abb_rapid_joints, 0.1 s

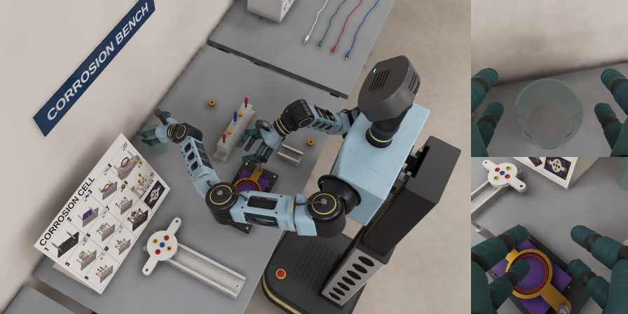R joints 13 7 -45 131 16 -84 101, 393 80 1055, 47 61 -64, 73 -67 -10, 37, tips 19 -27 131, 19 27 131, -19 27 131, -19 -27 131. L joints 72 24 -90 62 -150 36 -28, 747 134 982, 81 -10 -57, -12 -99 0, 92, tips 19 54 131, 19 -54 131, -19 -54 131, -19 54 131. Torso joints 781. Base. Camera 49 750 2329, 25 -43 -87, -84 -54 3
T_ROB_R: MoveAbsJ [12.8,7.1,-44.9,131.3,15.7,-83.6,101.2], vmax, fine, tool0;
T_ROB_R: g_MoveTo 37.5;
T_ROB_R: Set_thumb [18.6,-26.8,131.3];
T_ROB_R: Set_index [18.6,26.9,131.2];
T_ROB_R: Set_middle [-18.6,26.9,130.8];
T_ROB_R: Set_ring [-18.6,-27.3,130.9];
T_ROB_L: MoveAbsJ [72.1,23.6,-89.9,61.5,-150.1,35.8,-27.5], vmax, fine, tool0;
T_ROB_L: g_MoveTo 92.1;
T_ROB_L: Set_thumb [18.7,54.1,131.4];
T_ROB_L: Set_index [18.6,-54.2,131.4];
T_ROB_L: Set_middle [-18.6,-54.4,131.2];
T_ROB_L: Set_ring [-18.6,54.2,131.4];
Set_torso [780.7];
Set_base [0.0,0.0,0.0];

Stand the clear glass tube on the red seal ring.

T_ROB_R: MoveAbsJ [15.2,6.5,-39.0,130.3,7.8,-87.8,106.9], vmax, fine, tool0;
T_ROB_R: g_MoveTo 37.3;
T_ROB_R: Set_middle [-18.6,27.5,130.8];
T_ROB_R: Set_ring [-18.6,-27.4,130.8];
T_ROB_L: MoveAbsJ [72.1,23.6,-89.9,61.6,-150.1,35.8,-27.5], vmax, fine, tool0;
T_ROB_L: g_MoveTo 92.4;
T_ROB_L: Set_thumb [18.7,54.3,131.4];
T_ROB_L: Set_index [18.6,-54.5,131.3];
T_ROB_L: Set_middle [-18.6,-54.1,131.1];
T_ROB_L: Set_ring [-18.6,54.0,130.8];
Set_base [-0.1,0.1,0.0];
